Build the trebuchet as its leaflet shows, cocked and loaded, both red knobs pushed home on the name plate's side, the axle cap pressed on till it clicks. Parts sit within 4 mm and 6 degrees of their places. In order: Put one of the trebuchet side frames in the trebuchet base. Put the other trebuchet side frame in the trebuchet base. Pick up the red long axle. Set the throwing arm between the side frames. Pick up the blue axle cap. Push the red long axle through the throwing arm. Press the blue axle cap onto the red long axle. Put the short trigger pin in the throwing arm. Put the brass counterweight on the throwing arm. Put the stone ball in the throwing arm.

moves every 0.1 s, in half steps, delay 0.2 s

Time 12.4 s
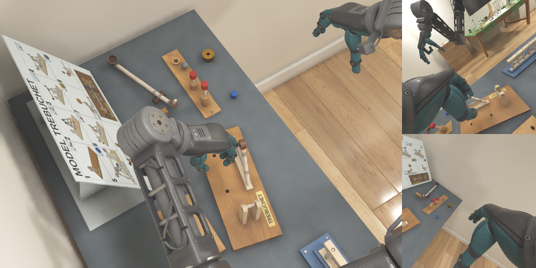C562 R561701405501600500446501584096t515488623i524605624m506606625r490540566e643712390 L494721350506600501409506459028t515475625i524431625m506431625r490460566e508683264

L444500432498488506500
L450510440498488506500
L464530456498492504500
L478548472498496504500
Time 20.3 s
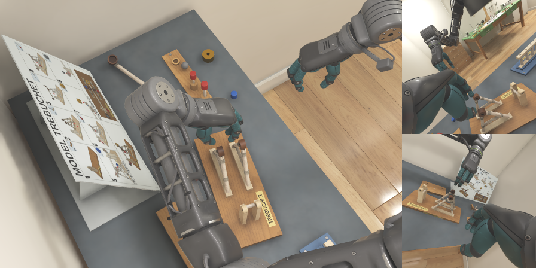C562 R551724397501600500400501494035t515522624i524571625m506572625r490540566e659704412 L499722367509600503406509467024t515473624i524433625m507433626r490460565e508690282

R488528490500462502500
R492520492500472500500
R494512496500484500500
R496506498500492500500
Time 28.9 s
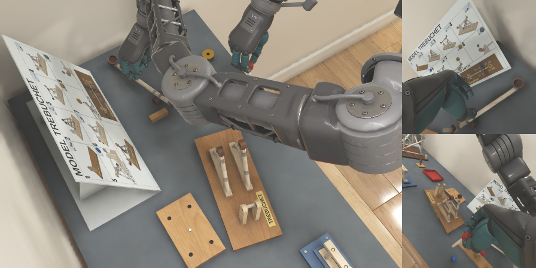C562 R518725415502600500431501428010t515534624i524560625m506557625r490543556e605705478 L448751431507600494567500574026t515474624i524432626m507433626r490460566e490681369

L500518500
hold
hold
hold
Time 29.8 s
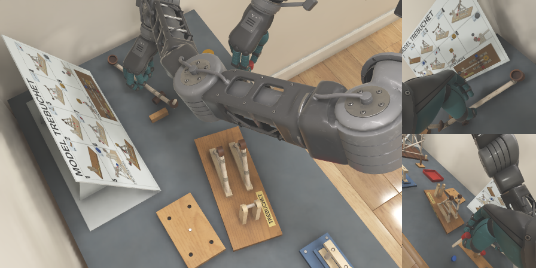C562 R518725415502600500431501428010t515534624i524560625m506557625r490543556e605705478 L449761431506600494566500575025t515473624i524433626m507433626r490460566e494685372

L502518498t500501500i501500500m500501500r500500501
L502512500t500496499i500502499m500503499r500500499
Lt500502501i500499501m500499501r500500501
L500502500
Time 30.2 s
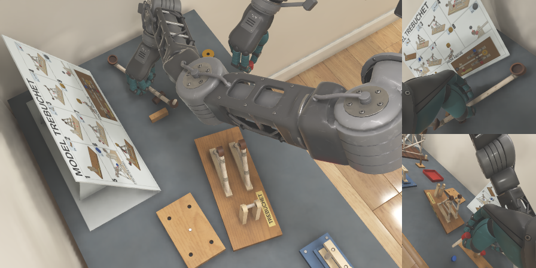C562 R518725415502600500431501428010t515534624i524560625m506557625r490543556e605705478 L450766430507600495566499575018t515469623i524436625m507436625r490460565e495687372

hold
Lm500499500
Lt500495500i500506500m500506500
hold
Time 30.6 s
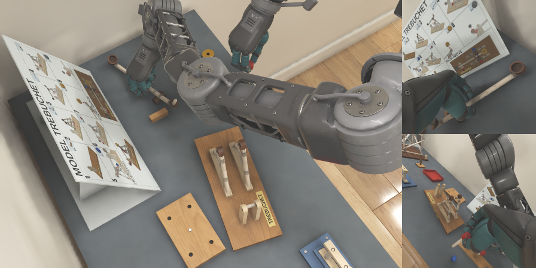C562 R518725415502600500431501428010t515534624i524560625m506557625r490543556e605705478 L450766430507600495566499575020t515471624i524435626m507436626r490460566e496687372

Lt500495500i500507500m500506500
Lt500496500i500507499m500506499
Lt500496500i500506499m500506499
Lt500499500i500502500m500501500
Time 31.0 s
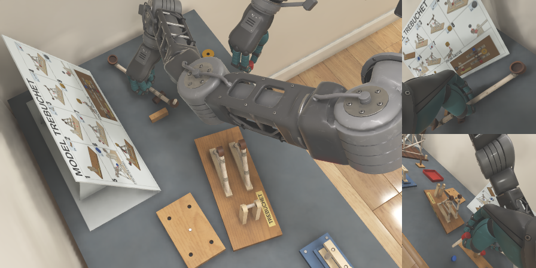C562 R518725415502600500431501428010t515534624i524560625m506557625r490543556e605705478 L450766430507600495566499575009t515466624i524442626m507441626r490460566e496687372

Lt500494498i499502499m499501499r500500499
Lt501490496i499504498m499503497r500500497
Rt499510497 L500498500t501487496i499506498m499506497
L500486500t501489496i499506498r500500497
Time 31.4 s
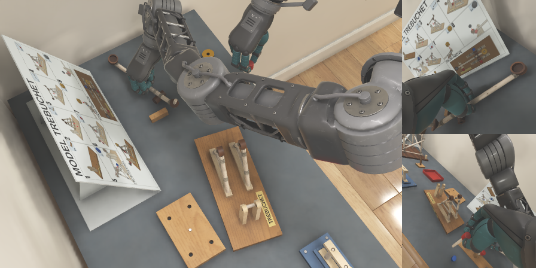C562 R518725415502600500431501428010t515534624i524560625m506557625r490543556e605705478 L450766430507600495566499575007t515466625i524443626m506443626r490460566e496687372

L498472500r500500497
L498464500
L500462500r500500497
L500470500
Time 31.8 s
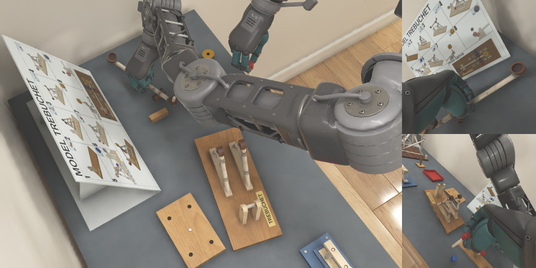C562 R518725415502600500431501428010t515534624i524560625m506557625r490543556e605705478 L450763430507600495566499575006t515465624i524444626m506444625r490460562e494686371

L500480500t501489497m500505498r500499497
hold
hold
Lr500499498
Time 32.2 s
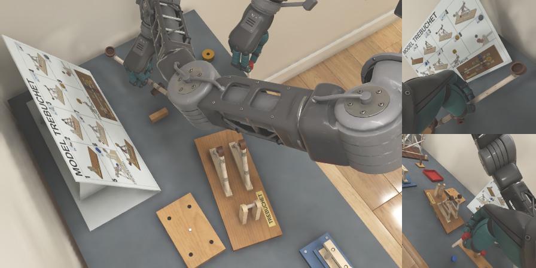C562 R518725415502600500431501428010t515534624i524560625m506557625r490543556e605705478 L450757430507600495566499575006t515465624i524444626m506444625r490459559e492684368

L500500500
hold
Lr500499499
R502500500502500502500t501510497 L502498498
R506500500506496506500 L510486494
R510502500510490514500 L522470490
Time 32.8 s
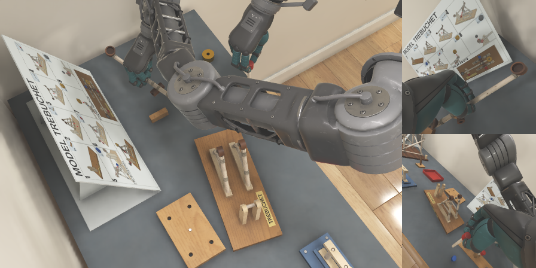C562 R518725415502600500431501428010t515534624i524560625m506557625r490543556e605705478 L450757430507600495566499575006t515465624i524444626m506443625r490458556e491684368

R516502502518482522500 L538452486e474488462
R522504504522476530500 L550438482
R524506504526472536500 L556426478e470478458
R528508504528472538500 L558422478e464452468
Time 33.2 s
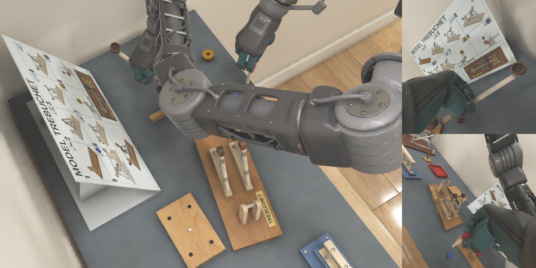C562 R520725415489599509438500421010t515533624i524560625m506557625r490543556e608705479 L456749427507600495566499575006t515465624i524444626m506443625r490457556e488683363

R528506506530470538500 L552428480e462428480
R528508506530470538500 L542442482e470428488
R528508508530470538500 L530460488498500498500e482448494
R528510508530470540500 L518476492e490468498
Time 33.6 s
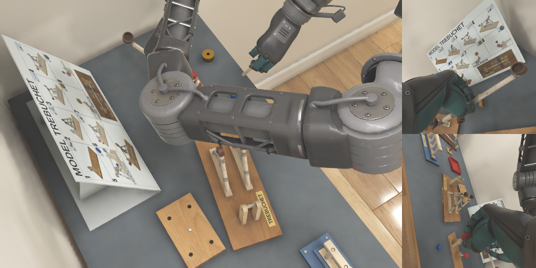C562 R525726417458588523456503410010t515534624i524560625m506557625r490543556e618703484 L467734423506600495566499575006t515465624i524444626m506443625r490457556e481674355

R528510508530470540500 L508488498e496484500
R528510508530470538500
R526510510528470538500
R526512510528470540500
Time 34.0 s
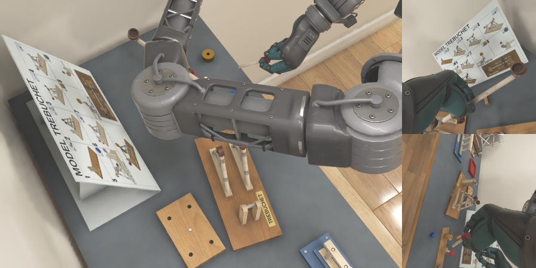C562 R530727419429565527475513404010t515534624i524560625m506557625r490543556e632700488 L471729421507600495566499575006t515465624i524444626m506443625r490457556e478666354

R526512510530470540500
R526512510530470538500
R524512512530470538500 L500500500
R522512512528470538500
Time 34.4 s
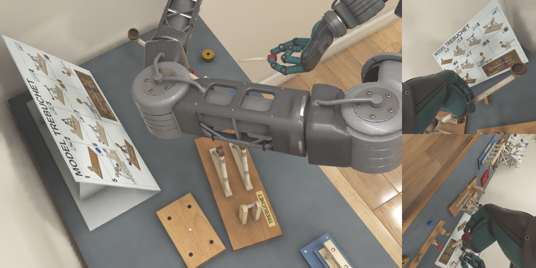C562 R534729421409536520490529405010t515534624i524560625m506557625r490543556e646695491 L471730421507600494566499575006t515465624i524444626m506443625r490457556e478666355

R518510510524474532500
R514506508520480526500
R510506506514486518500
R508504504508492512500
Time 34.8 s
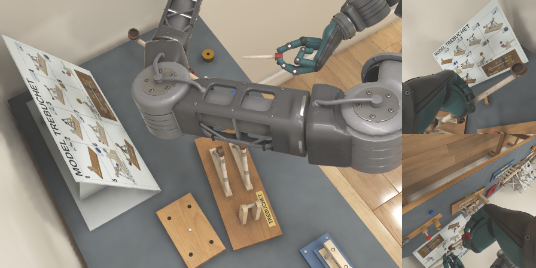C562 R538730422401509505500546411010t515534624i524560625m506557625r490543556e654689493 L471730421507600495566499575006t515465624i524444626m506443625r490457556e478666355

R504502502504496506500
hold
hold
hold
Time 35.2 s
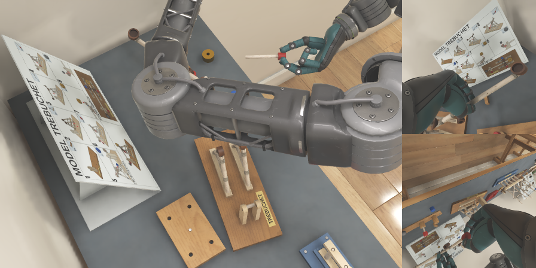C562 R540730423400501500501550414010t515534624i524560625m506557625r490543556e657688492 L471730421507600494566499575006t515465624i524444626m506443625r490457556e478666355

hold
B497501504
B490504517
B480508535
B471511551
B466514561
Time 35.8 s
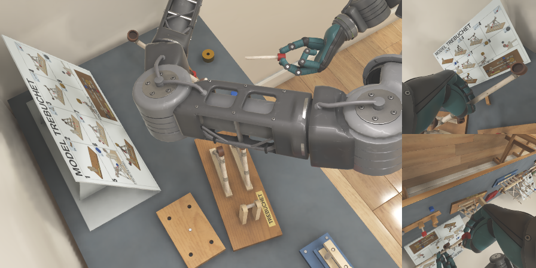C562 R539730421400501498502551414010t515533624i524560625m506557625r490543556e656688492 L471729418508600495565499576006t515465624i524444626m506443625r490457556e479666351

B464516565
B466517563
Li498507498 B472517554
B481514540
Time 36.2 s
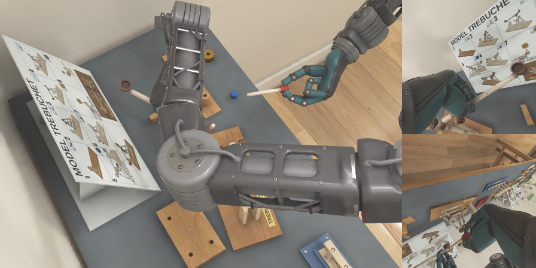C562 R540730397402501481517550415010t515534624i524560625m506557625r490543556e642688487 L472730382508600496551499586006t515465624i524444626m506443625r490457556e492666318

B490507522
hold
hold
hold
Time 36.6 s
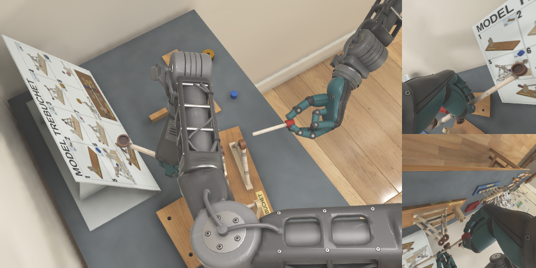C562 R541730377405501469527550418010t515534624i524560625m506557625r490543556e631688481 L476730355509600497540499592006t515465624i523444626m506444625r490457556e503666294

hold
hold
hold
hold
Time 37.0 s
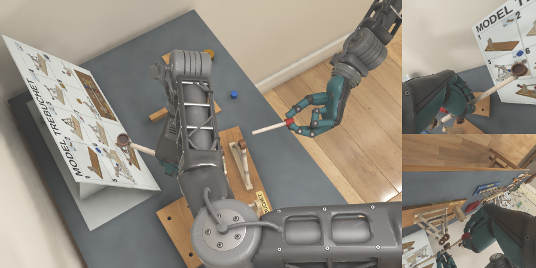C562 R541730379405501469527550418010t515534624i524560625m506557625r490543556e631688481 L476730356509600497540499592006t515465624i523444626m506444625r490457556e503666295

hold
hold
hold
R508516502 L494488514498510502500e496480512
R514534504 L488474532498520504500e492458528
